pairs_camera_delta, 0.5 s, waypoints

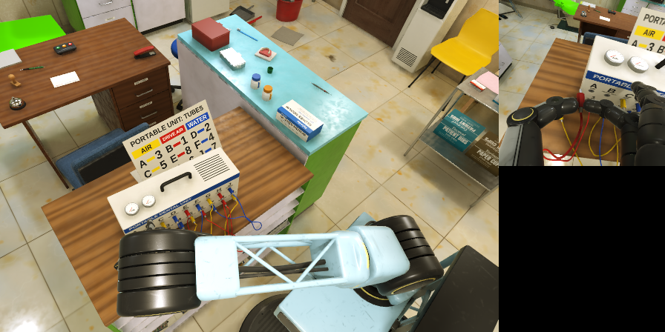R -400 281 1114, -56 -16 82, 71 -60 37, 7, tips 0 -18 158, 30 95 176, 0 12 160, -30 105 172. Base. Camera 1303, 9 -59 -80

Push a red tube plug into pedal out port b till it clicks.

position x=+57 y=-10 z=+72 rotation rx=-0.1 ry=+9.8 rz=+9.9 grip=-7 thumb thumb_x=+0 thumb_y=+15 thumb_z=-9 index index_x=+0 index_y=+0 index_z=+0 middle middle_x=+0 middle_y=-23 middle_z=-16 ring ring_x=+0 ring_y=+2 ring_z=-2 | base forward=+0 left=+0 turn_left=+0.0
